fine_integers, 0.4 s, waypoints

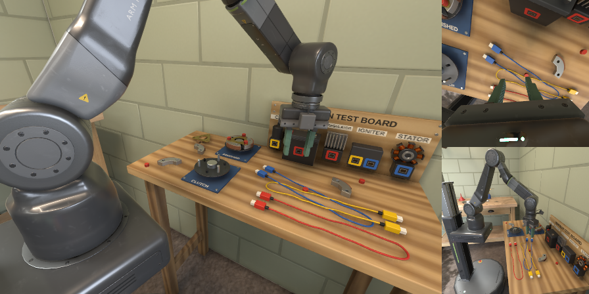R 535 -192 112, 0 1 -100, 60 -80 -1, 42. Camera 39 -382 354, 66 62 -43, 69 -72 1
53523,-19231,11171,-29701,-9941,-32,4218

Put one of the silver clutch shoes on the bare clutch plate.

61242,-30702,7633,-29133,-11629,52,4218
